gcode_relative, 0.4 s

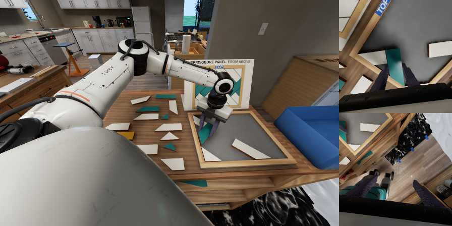R 299 -223 308, 0 0 -100, 0 -100 0, 128. L 512 193 47, 0 0 -100, 7 -100 0, 47. Base. Head 46 42. Camera 128 60 493, 52 53 -67, 72 -70 0

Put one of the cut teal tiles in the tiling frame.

T2 G91 G1 X-0.5 Y1.9 Z-7.3 A0.0 B0.0 C0.0 S37.4
